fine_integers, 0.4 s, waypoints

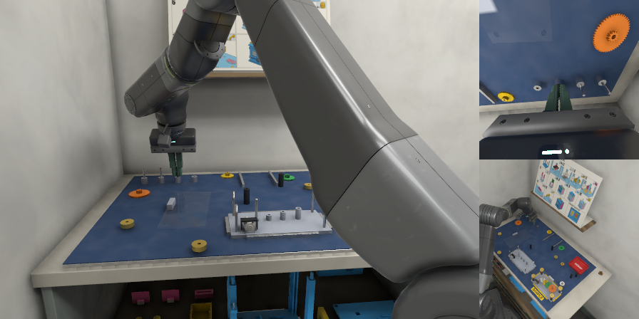R 540 507 842, 31 11 -94, -34 94 0, 3. Base. Camera -165 143 1074, 94 25 -25, 26 -97 0
54001,50660,84174,-4862,27637,847,345,0,0,0

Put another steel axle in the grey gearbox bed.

53891,50449,86150,-4869,27622,880,45,3,5,-1
